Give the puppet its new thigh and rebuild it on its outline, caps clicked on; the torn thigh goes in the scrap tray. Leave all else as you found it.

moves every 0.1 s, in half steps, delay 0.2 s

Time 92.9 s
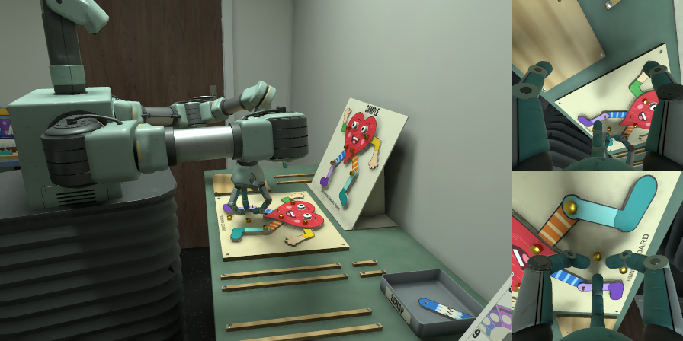C519 R493612488500600500404500528026t500479633i518511632m482510632e511541421 L504596546500600500599500515142t500579646i568461647m432461647e441557571

hold
R499506499
R499518499
R499528499
R499534499
R497528497
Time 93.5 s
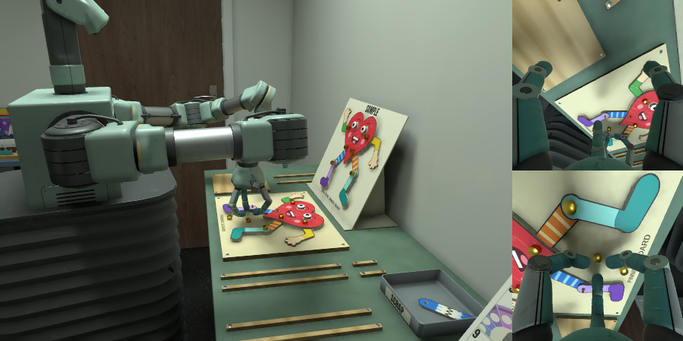C519 R493614488500600500404500528026t500479633i518511632m482510632e511541421 L504596546500600500599500515142t500579646i568461647m432461647e441557571

hold
hold
hold
R500498497
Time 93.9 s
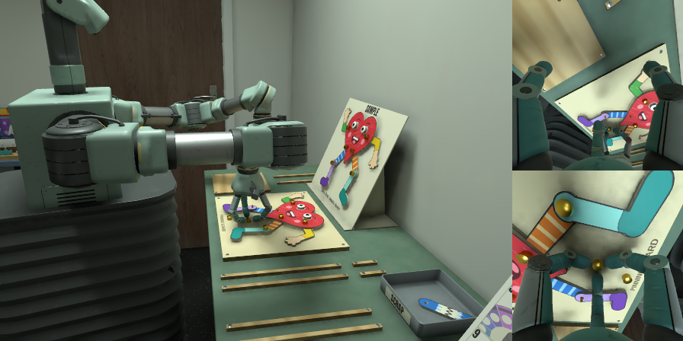C519 R493619488500600500404500528026t500479633i518511632m482510632e510545422 L504596546500600500599500515142t500579646i568461647m432461647e441557571

L499498499
Rt500504500i497498500m503498500
Rt500505500i496497500m504498500
Ri496497500m504498500
Rt500504500i496498500m504498500
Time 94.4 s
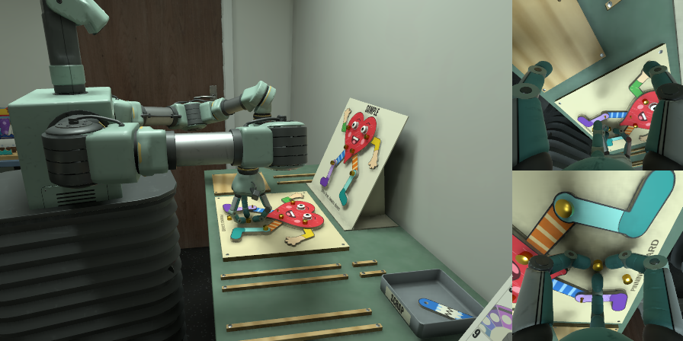C519 R493619488500600500404500528021t500482633i516509633m484509632e510545422 L504596546500600500599500515142t500579646i568461647m432461647e441558571

Rt500504500i496498500m504498500
Rt500504500i496498500m504498500
Rt500504500i496498500m504498500
Rt500500499i499500499m501500499
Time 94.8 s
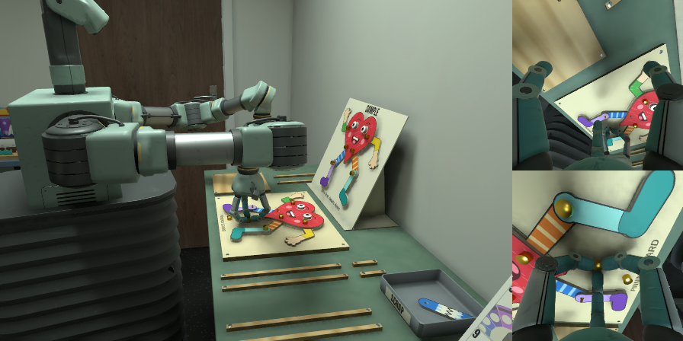C519 R493619488500600500404500528012t500487633i512507633m488507632e510545422 L504596546500600500599500515142t500579646i568461647m432461647e441558571

Rt500502498i496498497m503498497
Ri495497496m504497496
R499496499
R499484499i497498498
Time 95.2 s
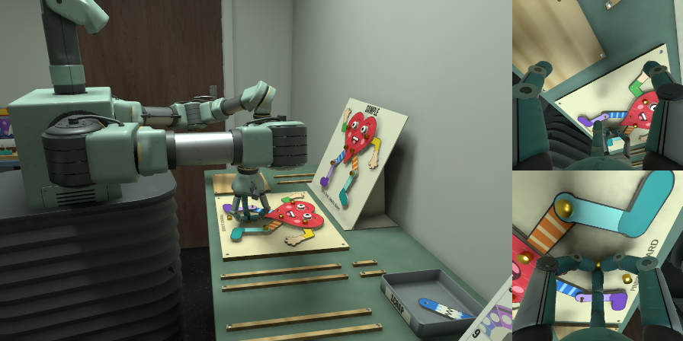C519 R493619488500600500404500528009t500488632i511506632m489506632e511545422 L504596546500600500599500515142t500579646i568461647m432461647e441558571

R500468500
R511456506
R526454514
R554460529
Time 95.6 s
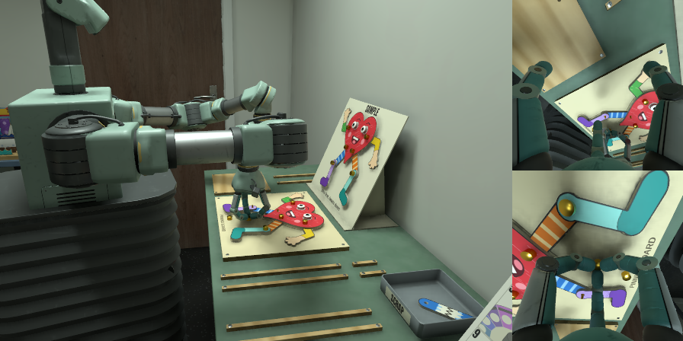C519 R494615489500600500404500528009t500487632i511506632m489506632e511542422 L504596546500600500599500515142t500579646i568461647m432461647e441558571

R576468541
R589480549
R587490547
R571502538
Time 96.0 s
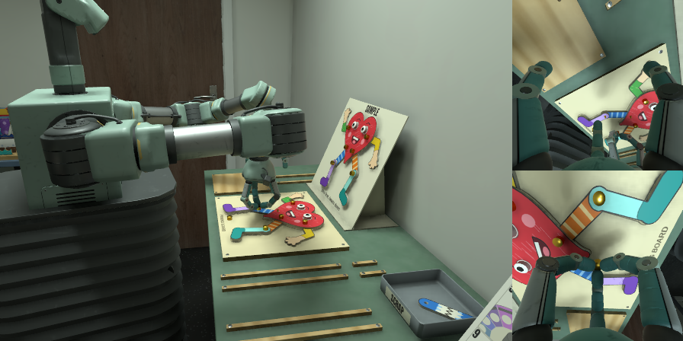C519 R503610493500600500404500528009t500487632i511506632m489506632e510539424 L504596546500600500599500515142t500579646i568461647m432461647e441558571

R551506526
R529506514
hold
hold
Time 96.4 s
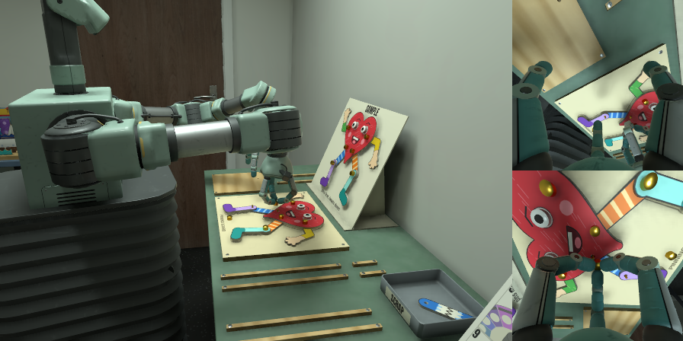C519 R514610500499600500404499528009t500487632i511506632m489506632e508539430 L504596546500600500599500515142t500579646i568461647m432461647e441558571

hold
hold
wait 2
R497508497
R496516498
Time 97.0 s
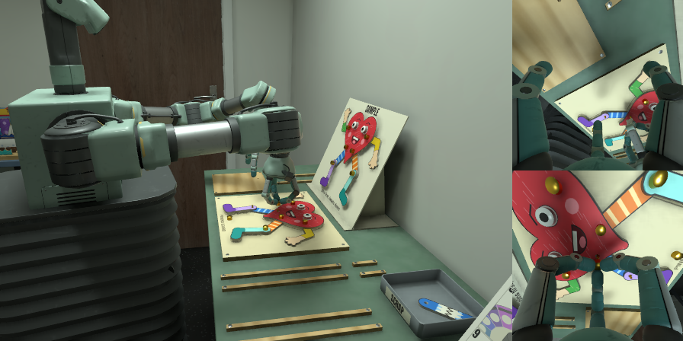C519 R515611501500600500404500528009t500487632i511506632m489506632e508539431 L504596546500600500599500515142t500579646i568461647m432461647e441558571

R496524498
R497522500
R497524497
R499526496
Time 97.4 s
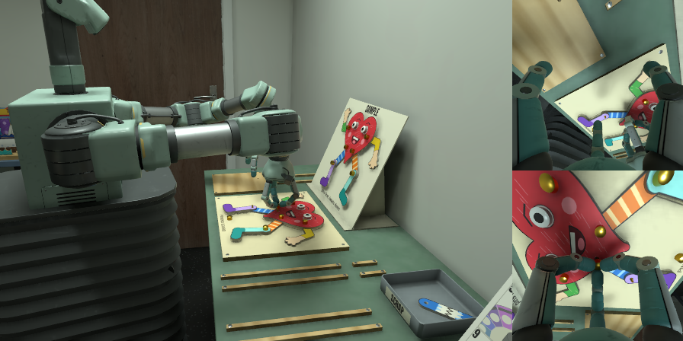C519 R515614501500600500404500528009t500487632i511506632m489506632e508541432 L504596546500600500599500515142t500579646i568461647m432461647e441558571

R497528494
R497534491
R497540491
R497542491
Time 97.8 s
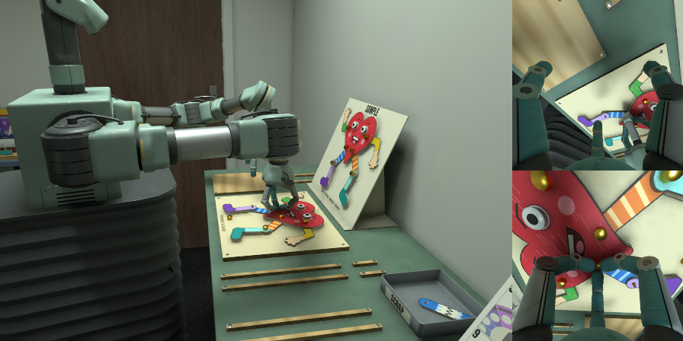C519 R515616501500600501404500528010t500487631i511506631m489506631e508543432 L503596546500600500599500515142t500579646i568461647m432461647e441558571

R497542491
hold
R496540490
hold
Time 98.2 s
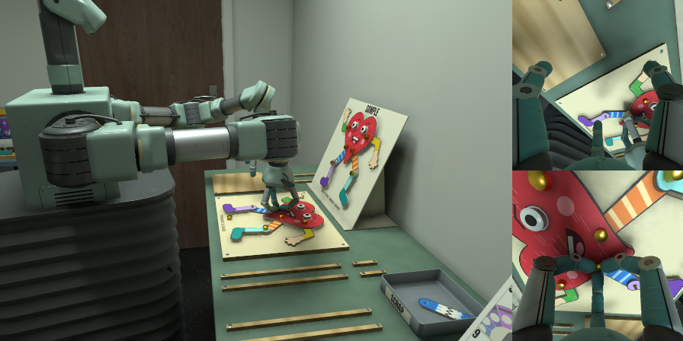C519 R515617501501600501404500528010t500488629i511507629m488507629e508544431 L503596546500600500599500515142t500579646i568461647m432461647e441558571

Rt500503502i495496501m505497500
hold
Rt500503500i494496499m506496499
hold
Rt500504500i493495498m508496498
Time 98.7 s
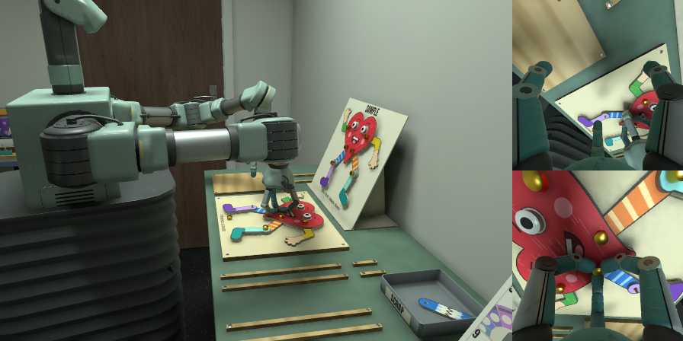C519 R515618500500600501404500528010t500488629i511507629m488507630e508545431 L504596546500600500599500515142t500579646i568461647m432461647e442558571

hold
Rt500506499i492495497m509495497
hold
R497522494i490494496m510494496
R497512494t500507498i490494495m511494495
R497502497i489493495
R497490500t500506498i491494496m510495496
R497486500t500505498i492495496m509496496
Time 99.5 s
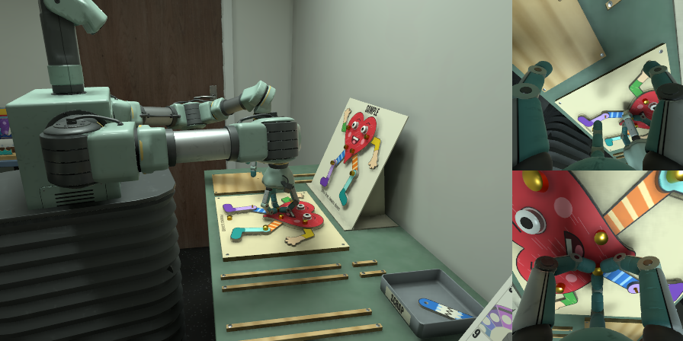C519 R515618500500600501404500528009t500488630i511507630m488506630e508545431 L504596546500600500599500515142t500579646i568461647m432461647e441558571

R497486500t500505498i493496496m508496496
Rt500503499i495498498m505497497
hold
Rm506497496
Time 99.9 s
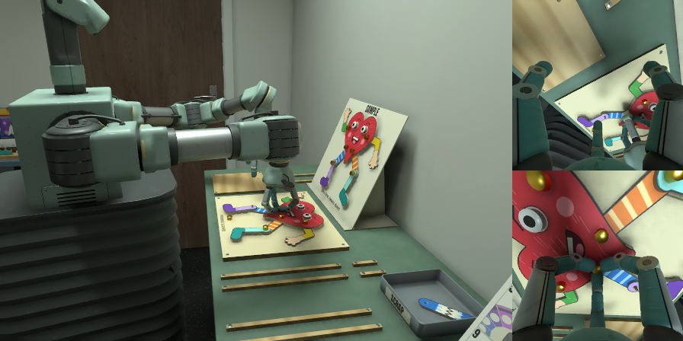C519 R515617501500600500404500528010t500487631i511506631m488506632e507544432 L504596546500600500599500515142t500579646i568461647m432461647e441558571

hold
hold
hold
hold
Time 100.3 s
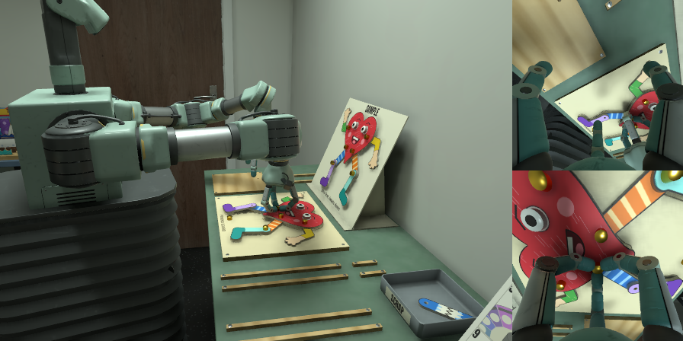C519 R515617501500600500404500528010t500487632i512506632m488506632e507543432 L504596546500600500599500515142t500579646i568461647m432461647e441557571

hold
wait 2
R499502499
R500508497
hold
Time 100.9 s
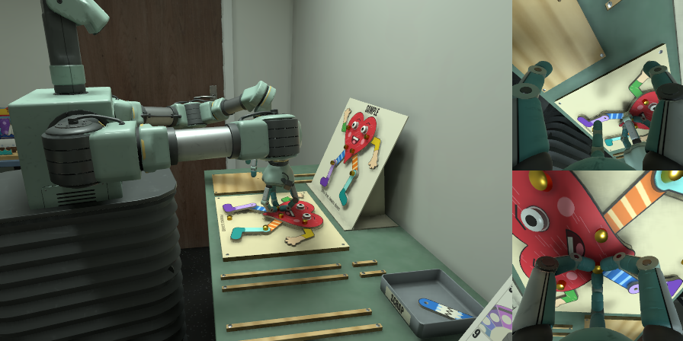C519 R515617501500600500404500528010t500487632i512506632m488506632e507543432 L504596546500600500599500515142t500579646i568461647m432461647e441557571

hold
hold
R497500497t500503498i495498497m504497497
Rt500501499i498499499m501499499
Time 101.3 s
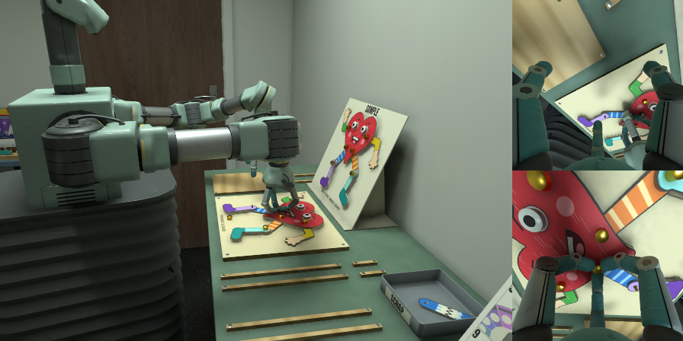C519 R515618501500600500404500528010t500487632i512506632m488506632e507544432 L504596546500600500599500515142t500579646i568461647m432461647e441558571

Rt500499500i501500500m500501500
Rt500498500i502501500m498501500
Rt500496500i503502500m497502500
Rt500495500i504502500m496503500
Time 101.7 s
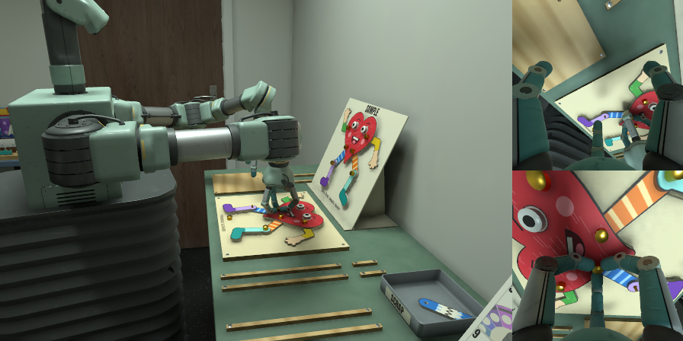C519 R515618501500600500404500528012t500486632i512507632m487507632e507544432 L504596546500600500599500515142t500579646i568461647m432461647e441558571

Rt500493501i506504501m495504501
Rt500494501i506504501m495504501
Rt500495501m495503501
Rt500496501
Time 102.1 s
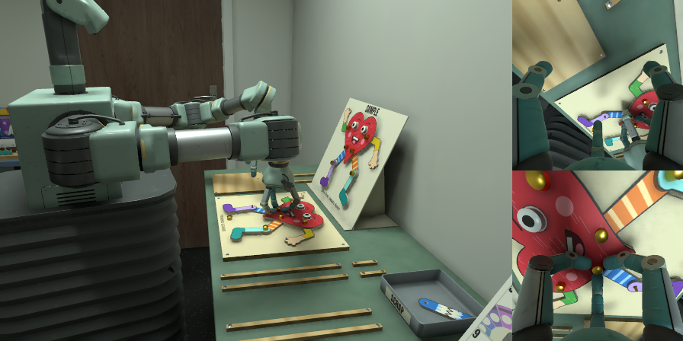C519 R515618501500600500404500528022t500480632i517509632m484509632e507544432 L504596546500600500599500515142t500579646i568461647m432461647e441558571

R500494497i502502501m497502501
R500484497m498501501
R499472499t500504499i497498498m503498498
R497464497t500510496i489493494m511494494
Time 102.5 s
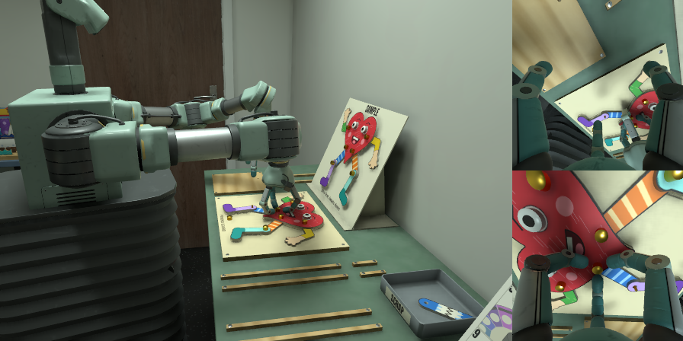C519 R515618501500600500404500528031t500476632i520512633m480512633e507544432 L504596546500600500599500515142t500579646i568461647m432461647e441558571

R486462494500494500500t500514492i483490488m517490488
R465466489500484500500t500501500i499499500m501499500
R438474484500472500500t500493504i508504506m493504506
R413480477500464500500
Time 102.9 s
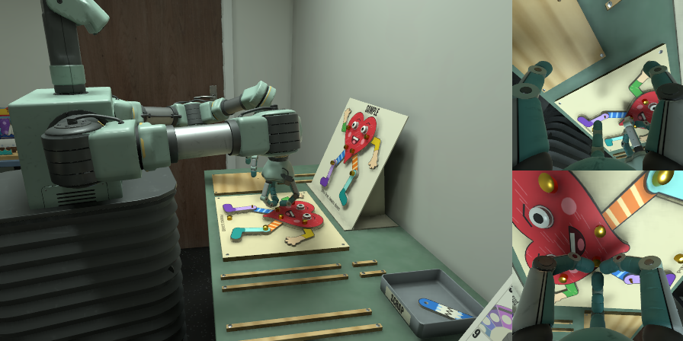C519 R514613500500600500404500526005t500488627i508505625m491505625e508541431 L504596546500600500599500515142t500579646i568461647m432461647e441558571

R396488473500456500500
R389494472500454500500
R389498472501452501500
R395502472501454501500
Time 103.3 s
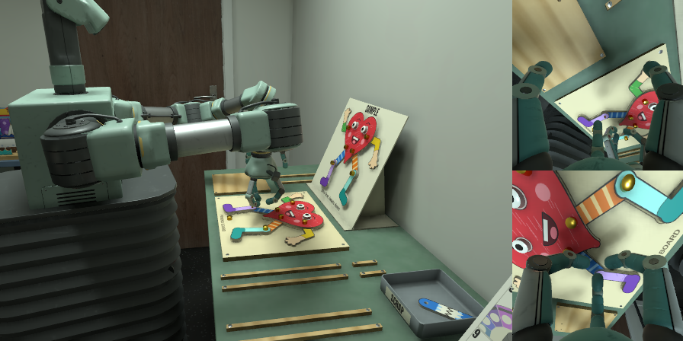C519 R500610497500600500400500506025t500479632i518510633m483510633e508538429 L504596546500600500599500515142t500579646i568461647m432461647e441558571

R409508475501460501500
R430512480500470500500
R452512487499480501500
R473508492
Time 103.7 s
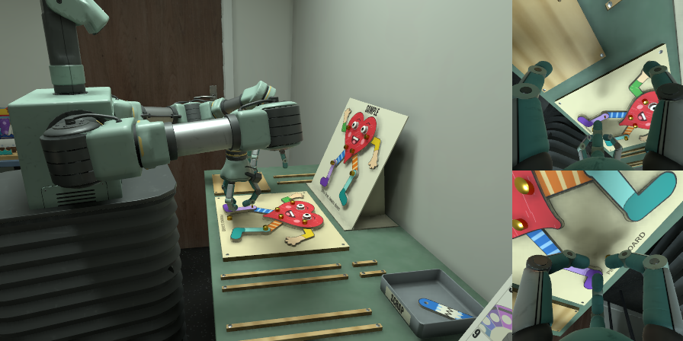C519 R484611493500600501402500481026t500479632i518510633m482510633e508537429 L504596546500600500599500515142t500579646i568461647m432461647e441558571

hold
hold
hold
hold
